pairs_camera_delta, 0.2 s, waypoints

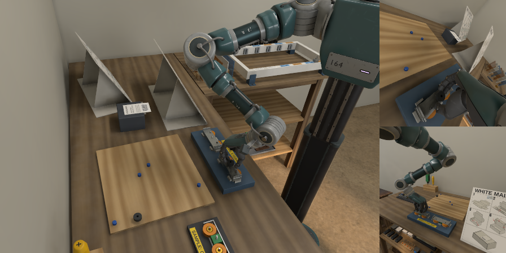R 149 126 985, -4 79 61, -71 -45 54, 29, tips 15 25 124, 24 69 125, 6 69 125, -10 41 66, -21 39 59. Base. Camera 754, 4 -80 -60

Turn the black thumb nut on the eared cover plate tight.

position x=+0 y=+0 z=+1 rotation rx=-0.1 ry=+0.6 rz=+0.7 grip=-1 thumb thumb_x=+0 thumb_y=+1 thumb_z=+0 index index_x=+0 index_y=-1 index_z=+0 middle middle_x=+0 middle_y=-1 middle_z=+0 little little_x=+0 little_y=+0 little_z=+0 | base forward=+0 left=+0 turn_left=+0.0
